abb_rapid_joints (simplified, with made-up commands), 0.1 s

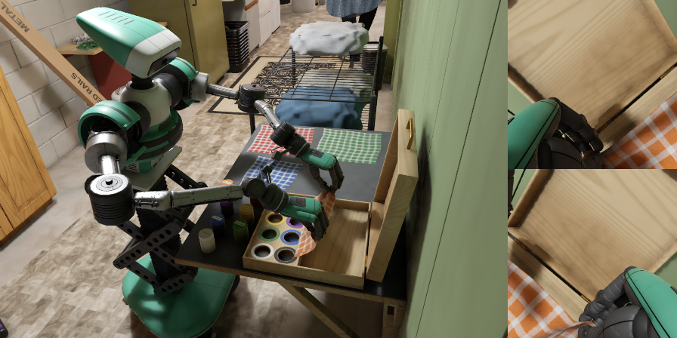R joints 94 61 -93 94 -125 34 -137, 665 -260 124, 30 9 -95, 94 15 31, 0, tips 15 37 126, 21 50 126, 4 50 127, -13 47 122, -27 49 109. L joints 84 12 -79 75 29 -60 62, 674 -70 122, 30 -8 -95, -93 18 -31, 1, tips 14 -41 122, 21 -57 125, 5 -58 125, -12 -53 122, -27 -55 109. Torso joints 217. Base. Camera 777 -1036 837, -28 79 -55, 96 28 -8
T_ROB_R: MoveAbsJ [94.3,60.8,-92.9,93.6,-125.0,34.4,-137.0], v10, fine, tool0;
T_ROB_R: g_MoveTo 0.0;
T_ROB_R: Set_thumb [15.2,36.8,125.7];
T_ROB_R: Set_index [21.5,50.5,125.6];
T_ROB_R: Set_middle [3.8,50.1,126.6];
T_ROB_R: Set_ring [-12.9,46.6,121.9];
T_ROB_R: Set_little [-27.1,49.2,109.5];
T_ROB_L: MoveAbsJ [84.2,11.8,-79.2,74.8,28.6,-59.8,61.9], v10, fine, tool0;
T_ROB_L: g_MoveTo 1.2;
T_ROB_L: Set_thumb [14.4,-41.2,122.5];
T_ROB_L: Set_index [20.8,-56.9,124.6];
T_ROB_L: Set_middle [4.5,-57.9,124.7];
T_ROB_L: Set_ring [-12.4,-53.3,121.7];
T_ROB_L: Set_little [-27.5,-55.1,109.2];
Set_torso [217.1];
Set_base [0.0,0.0,0.0];

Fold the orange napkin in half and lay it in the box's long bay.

T_ROB_R: MoveAbsJ [93.7,57.8,-93.1,89.0,-124.0,32.8,-138.6], v200, fine, tool0;
T_ROB_R: Set_thumb [16.2,51.8,120.9];
T_ROB_R: Set_index [20.3,42.1,122.2];
T_ROB_R: Set_middle [4.3,45.3,124.3];
T_ROB_R: Set_ring [-13.0,46.5,121.9];
T_ROB_L: MoveAbsJ [84.0,10.0,-79.0,69.7,28.7,-56.8,60.2], v300, fine, tool0;
T_ROB_L: g_MoveTo 0.0;
T_ROB_L: Set_thumb [15.4,-45.7,121.0];
T_ROB_L: Set_index [20.5,-54.3,123.7];
T_ROB_L: Set_middle [4.6,-56.4,124.1];
T_ROB_L: Set_little [-27.4,-55.1,109.2];
Set_base [0.1,0.0,0.0];
